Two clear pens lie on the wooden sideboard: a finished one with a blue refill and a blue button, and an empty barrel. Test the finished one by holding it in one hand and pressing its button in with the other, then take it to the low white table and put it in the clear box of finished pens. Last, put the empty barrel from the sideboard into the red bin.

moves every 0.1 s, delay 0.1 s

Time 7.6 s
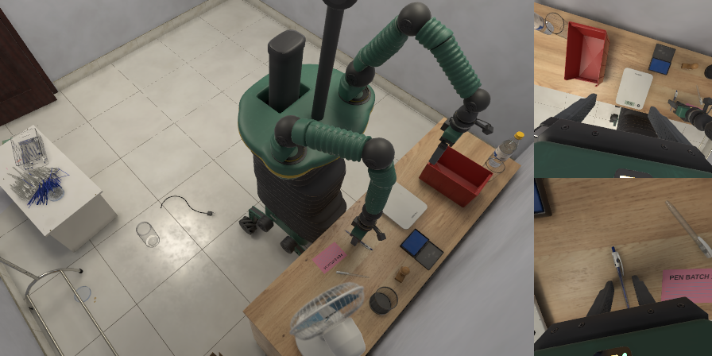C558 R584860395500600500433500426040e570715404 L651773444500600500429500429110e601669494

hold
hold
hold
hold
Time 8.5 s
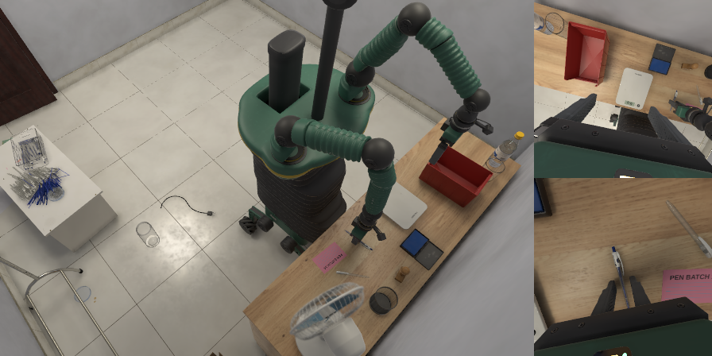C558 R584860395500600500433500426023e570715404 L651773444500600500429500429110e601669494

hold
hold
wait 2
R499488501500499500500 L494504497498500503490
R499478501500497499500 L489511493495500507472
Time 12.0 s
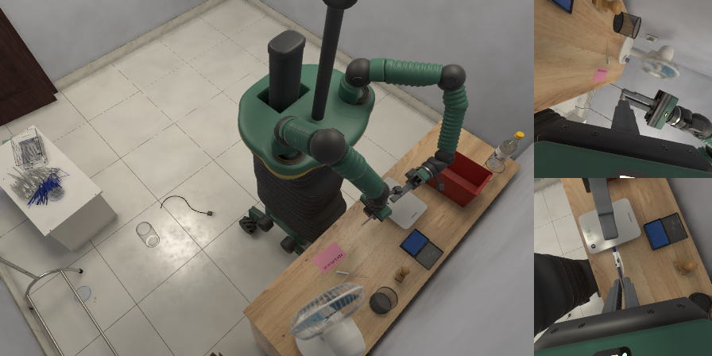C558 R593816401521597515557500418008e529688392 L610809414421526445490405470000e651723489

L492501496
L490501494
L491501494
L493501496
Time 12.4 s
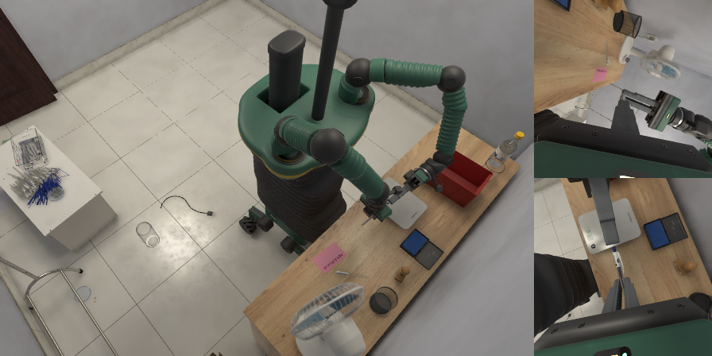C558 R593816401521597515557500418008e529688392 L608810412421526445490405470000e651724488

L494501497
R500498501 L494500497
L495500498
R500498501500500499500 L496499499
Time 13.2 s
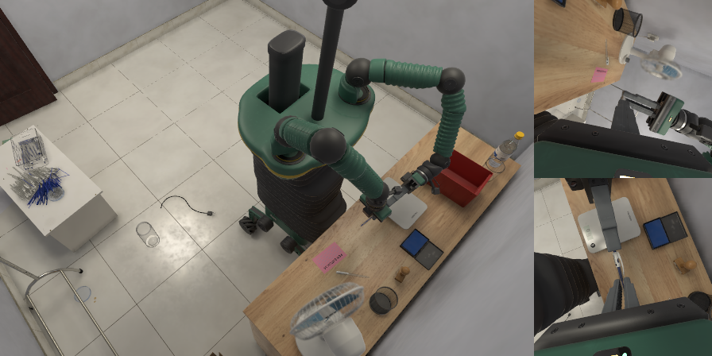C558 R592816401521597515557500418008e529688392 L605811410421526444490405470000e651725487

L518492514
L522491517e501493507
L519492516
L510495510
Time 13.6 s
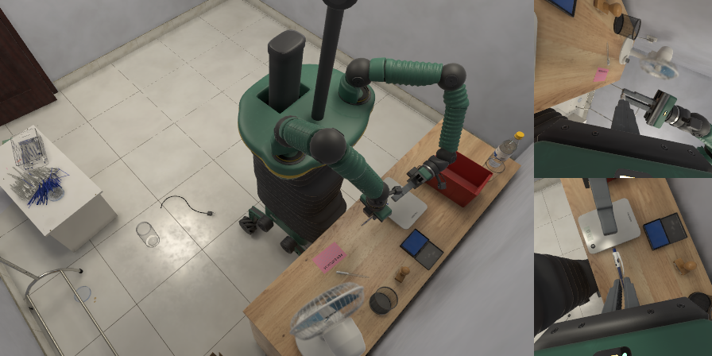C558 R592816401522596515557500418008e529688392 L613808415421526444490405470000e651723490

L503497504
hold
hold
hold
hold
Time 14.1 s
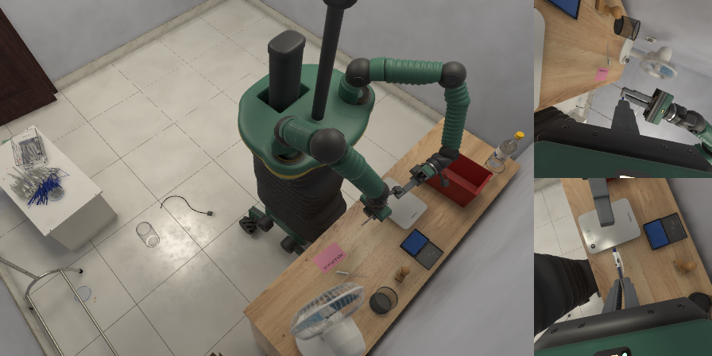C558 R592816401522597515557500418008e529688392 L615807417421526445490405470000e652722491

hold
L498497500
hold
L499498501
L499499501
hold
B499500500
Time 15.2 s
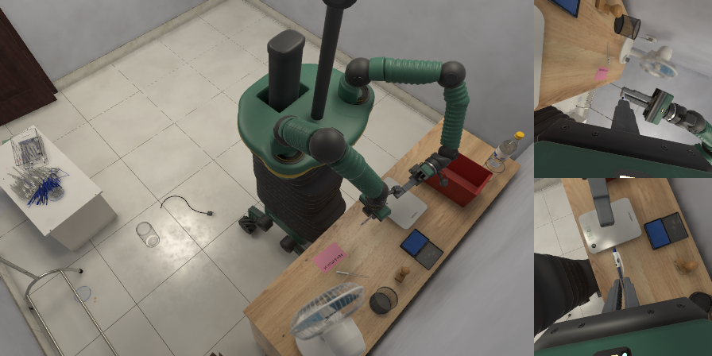C558 R592816402521597515557500418008e528688393 L614807418421526445490405470000e650722492

B478501500
B474501500
B470501500
B466501500
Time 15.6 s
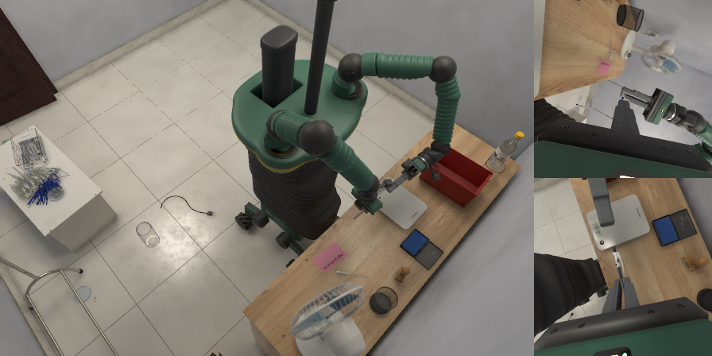C558 R584816411522597515557500418008e519688403 L606807426421526445490405470000e641722502

B463501500
B459501500
B455501500
B451501500
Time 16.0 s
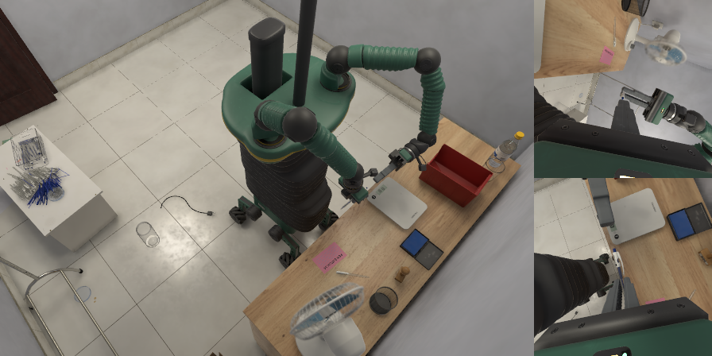C558 R572816423522597515557500418008e506688416 L594807439421526445490405470000e629722515

B448501500
B445502500
B443502500
B440502500
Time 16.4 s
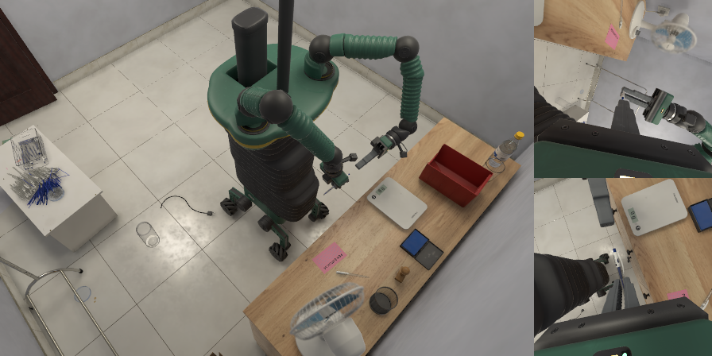C558 R558816438522597515557500418008e494688429 L580807454421526445490405470000e617722528

B437502500
B435502499
B433502499
B431502500
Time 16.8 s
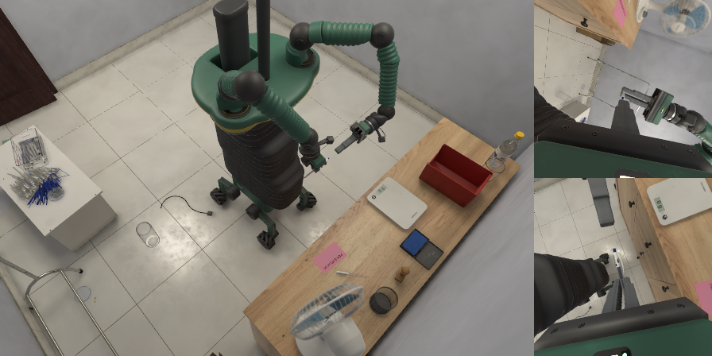C558 R539816458522597515557500418008e475688449 L561807474421526445490405470000e598722548

B430502500
B429502500
B428502500
B427502500
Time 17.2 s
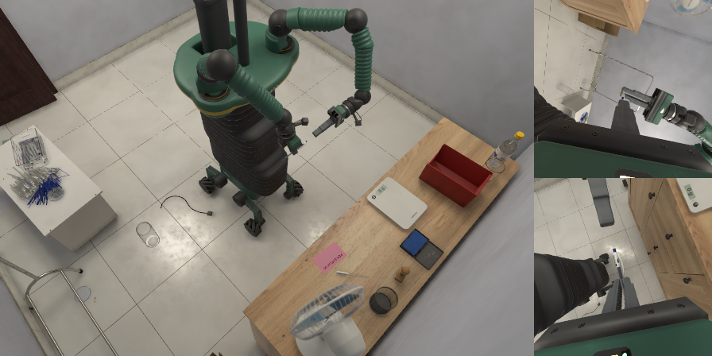C558 R517816481522597515557500418008e454688472 L539807497421526445490405470000e576722571

B427502500
B426502500
B426502500
B427502500
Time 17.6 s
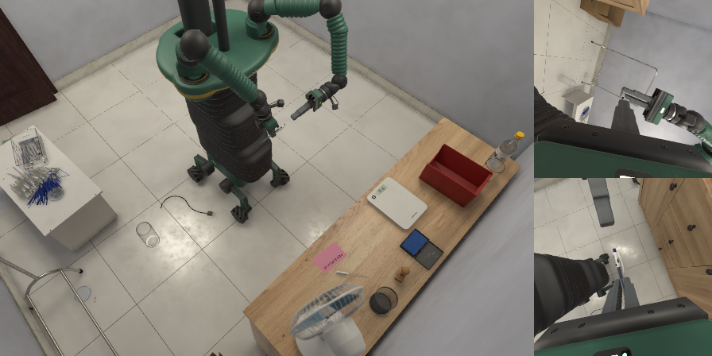C558 R492816508522597515557500418008e425688502 L514807524421526445490405470000e548722601

B428502500
B429502500
B430502500
B431502500
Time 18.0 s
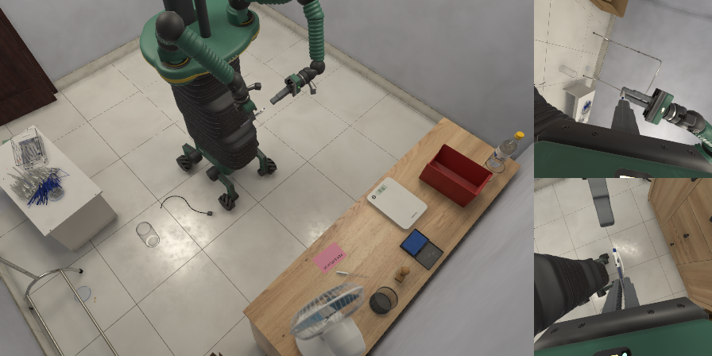C558 R472816529522597515557500418008e409688519 L494807544421526445490405470000e531722618

B432502500
B434502500
B437502500
B440502499
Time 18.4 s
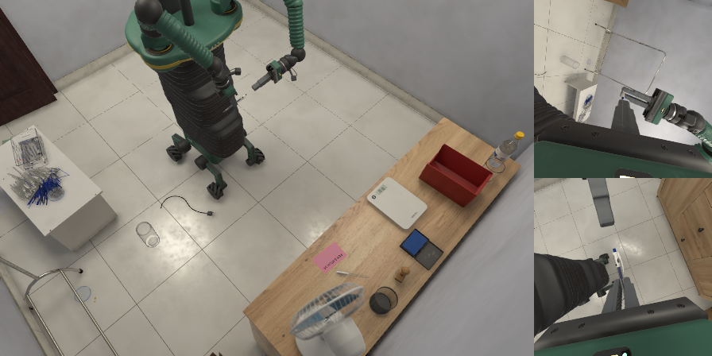C558 R451816551522596515557500418008e388688541 L473807567421526445490405471000e510722641

R500499500 B442502499
B444501500
B447501500
B451501500
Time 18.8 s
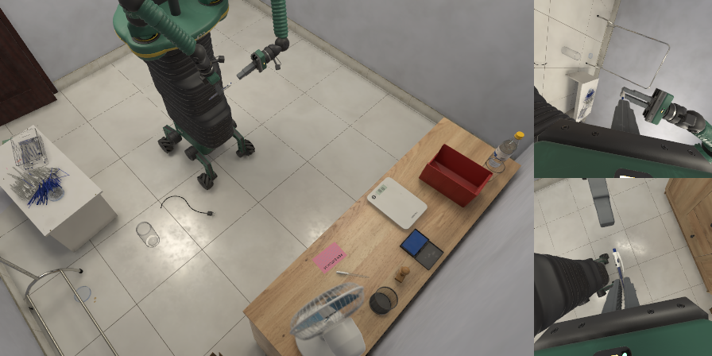C558 R433816570522597515557500418008e370688560 L455807586421526445490405470000e492722659

B455501500
B458501500
B461501500
B465501500
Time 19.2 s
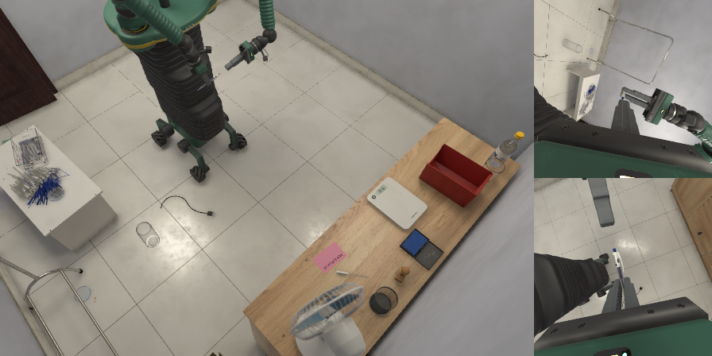C558 R419815585522597515557500418008e356688575 L441807601421526445489405471000e478722674

B469501500
B473501500
B478501500
B482501500
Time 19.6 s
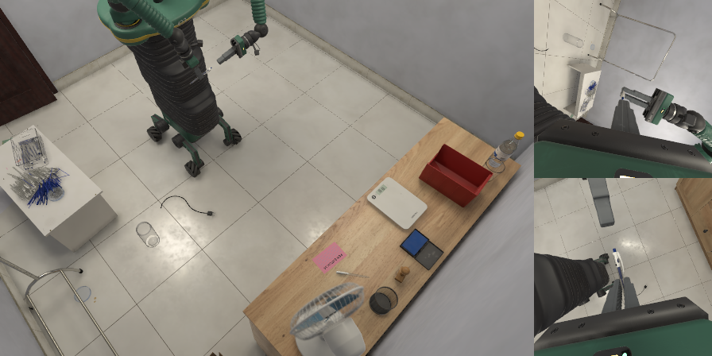C558 R409815595522596515557500418008e346688586 L431807611421526445489405471000e468722685

B486501500
B491500500
B495500500
B498498498
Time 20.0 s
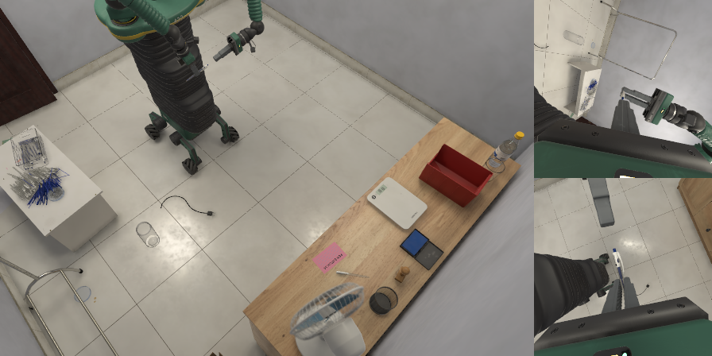C558 R405815600522597515557500418008e342688591 L427807616421526445489405471000e464722690

B499494492
B497487483
B495479474
B493471464
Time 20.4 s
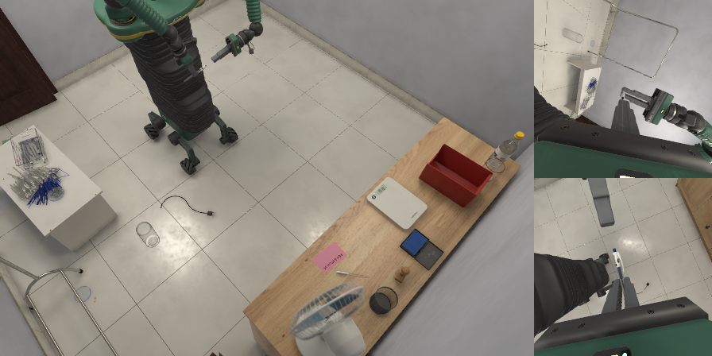C558 R401816598521597514555500416008e336688590 L423807613419525447489405471000e461722685

B492465455
L494498497500500499500 B490460448
B488455441
B486450435
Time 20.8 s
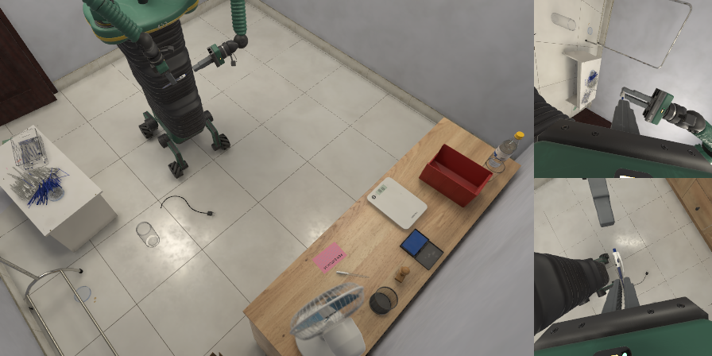C558 R373816583524597511543500410008e308688584 L398807595413526458485405473000e446721662

B485447430
B484444426
L498498502 B483441423
B483440422
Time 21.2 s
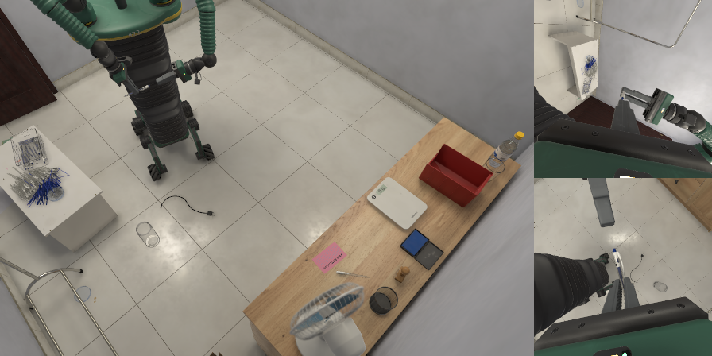C558 R322816568526597505520500402008e253688585 L348807574405526481479405477000e406721623

B483440422
B483441422
B483442424
B484444427
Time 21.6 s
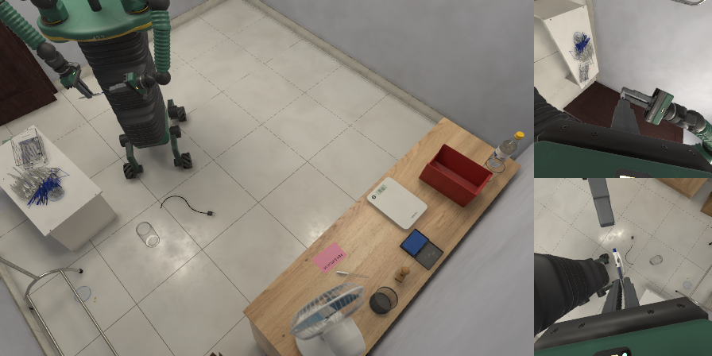C558 R267816565526596499496500400008e206688599 L294807565404526504474405483000e364722599

B485448431
B487452437
B488457443
B490462450
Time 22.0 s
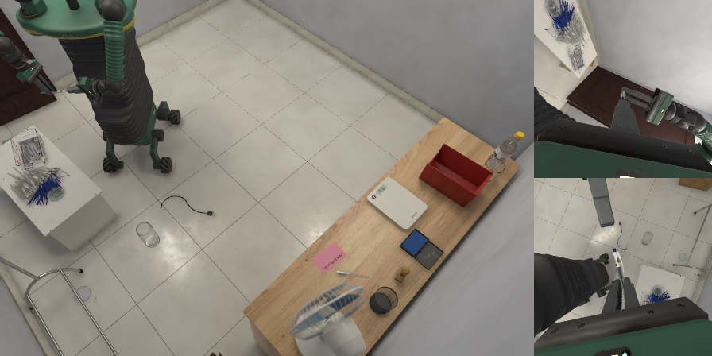C558 R226816573526596494477500403008e178688614 L253807567406526522471405488000e333722589

B492468459
B494475467
B495482476
B497489486
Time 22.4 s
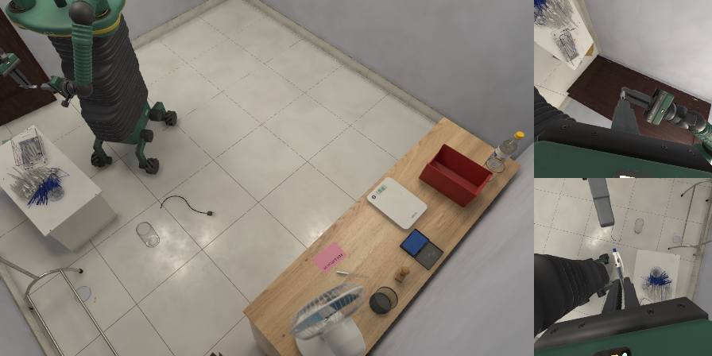C558 R198816583525596490465500406008e156688629 L224807573410526534469405492000e307722584

hold
hold
hold
hold
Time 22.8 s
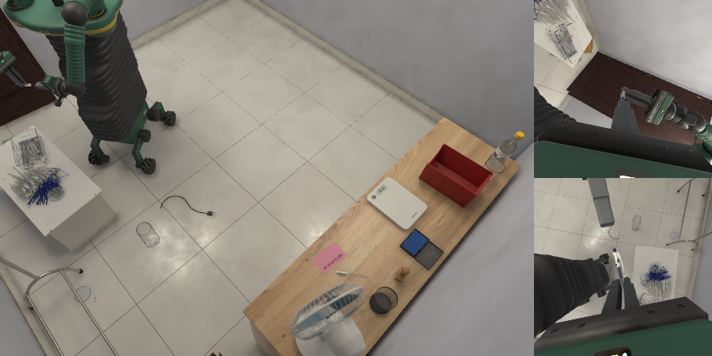C558 R194816585524596490462500407008e152688632 L219807575411526536469405493000e302722584

hold
hold
hold
hold
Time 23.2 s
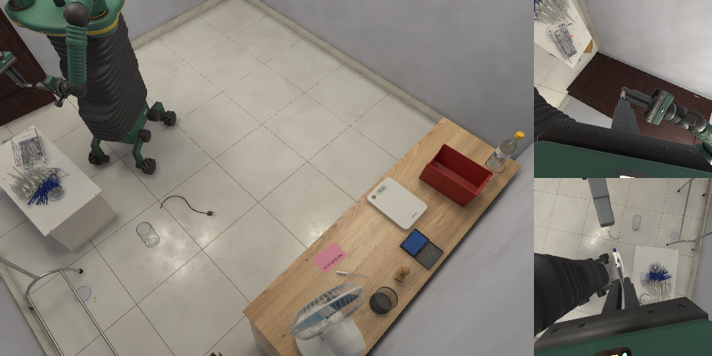C558 R194816585524597490462500407008e152688633 L219807575410526536470405493000e302722584

hold
hold
R500500501 L500500501
R500503501e499505499 L500503501e499505500
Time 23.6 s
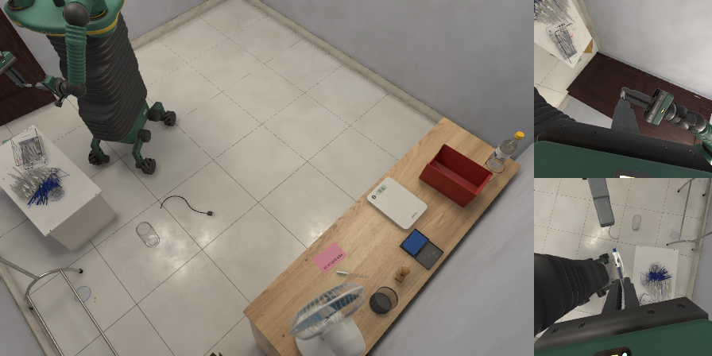C558 R194816585524597490462500407008e152688633 L219807575410526536470405493000e302722584

R500507501e499510500 L500507501e499509500
R500511501e500514500 L500511501e500514500
R500515501e500518500 L500515501e500517500
R500519501e499522499 L500519501e500521500
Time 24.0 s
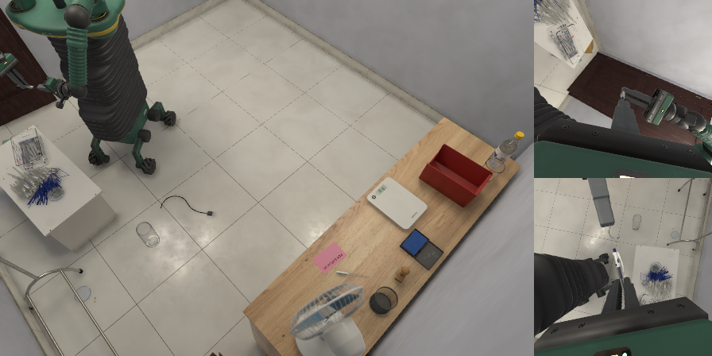C558 R194819585524597490462500407008e152691633 L219811575410526536470405493000e302725584

R500522501e499524498 L500522501e499524499
R500526501e500525495 L500525501e499527498
R500523501e501523496 L500523501e499525499
R500519501e500521499 L500520501e500522500
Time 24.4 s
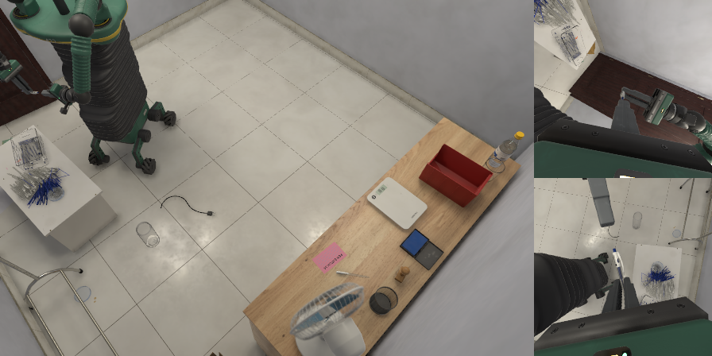C558 R194829585524597490462500407008e152701632 L220821575410526536470405493000e302735584

R500518501e500521500 L500518501e500521500
R500519501e500522499 L500519502e499522500
R500520501e500522499 L500520501e499522500
R500521501e499523499 L500521501e499523499
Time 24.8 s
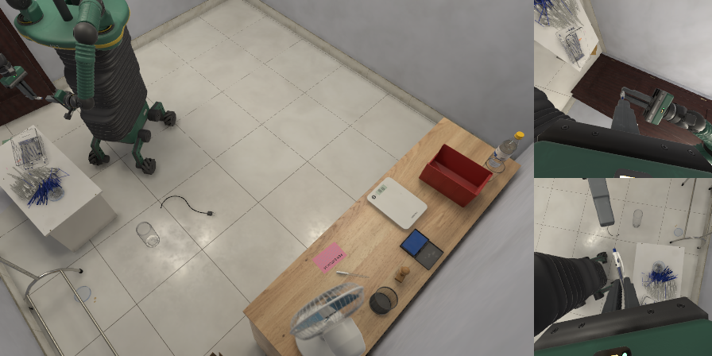C558 R194838585524597490462500407008e152710631 L220830575410526536470405493000e302744584

R500519501e499522500 L500519501e500522500
R500519501e499522499 L500519501e500522500
R500519501e499522499 L500519501e499521500
R500519501e500522499 L500519501e499521500
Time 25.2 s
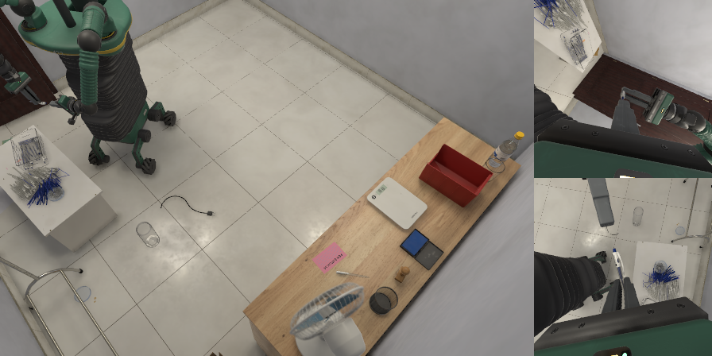C558 R194848585524597490462500407008e152719631 L220839575410526536470405493000e302753584

R500520501e500522499 L500520501e499522500
R500519501e500522499 L500519501e500522500
R500518501e499521500 L500518501e500521500
R500519501e499522499 L500519501e499521500
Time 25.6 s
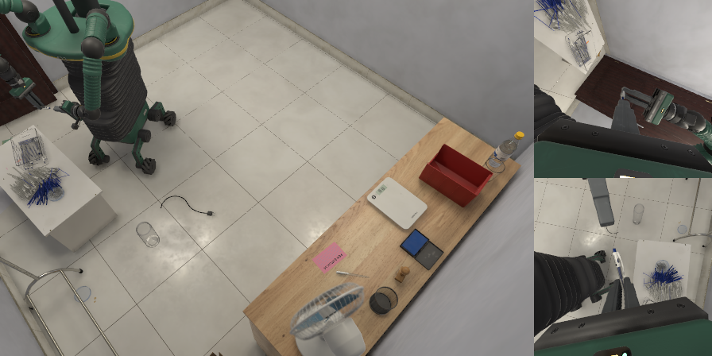C558 R194858585524597490462500407008e152730632 L220849575410526536470405493000e302764584

R500519501e499522499 L500519501e499521500
R500519501e500522499 L499519501e500522500
R500520501e500522499 L500519501e500522500
R500520501e500522499 L500520501e499522500
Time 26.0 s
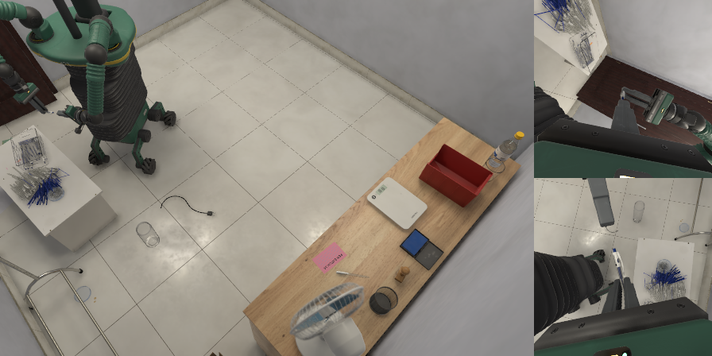C558 R194865585524597490462500407008e152737631 L219857575410526536470405493000e302771584

R500519501e499522500 L500519501e499521500
R500519501e499522500 L500519501e499522500
R500519501e500522500 L500519501e500522500
R500521500e500523499 L500521501e500523499
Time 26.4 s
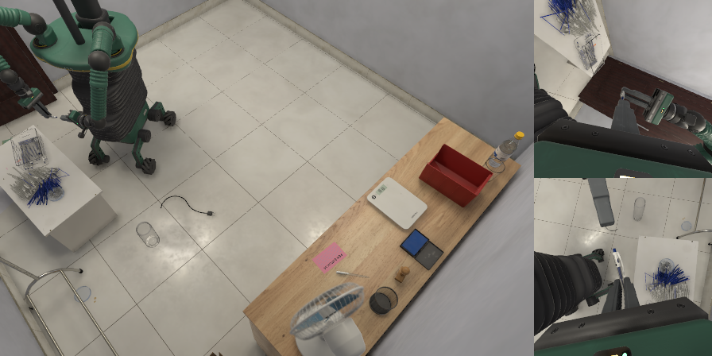C558 R194874585524597490462500407008e152746632 L220866575410526536470405493000e302780584

R500521500e499523498 L500521501e499523499
R500519501e499521499 L500519500e499522499
R500517501e500520500 L500517501e500520500
R500514501e499519503 L500514501e500517501
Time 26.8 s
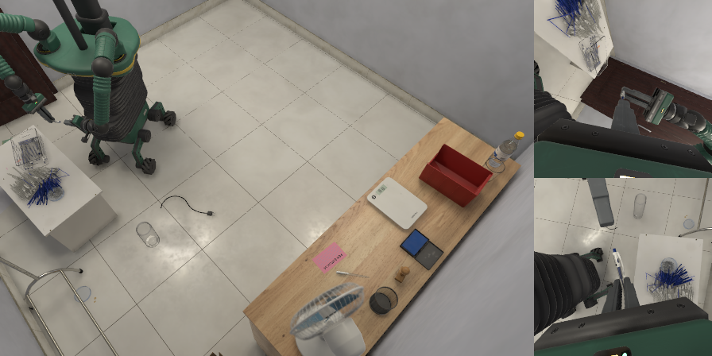C558 R194884585524597490462500407008e152755631 L220875575410526536470405493000e302789584

R500510501e499515504 L500510501e500513501
R500505501e499509502 L500505501
hold
hold
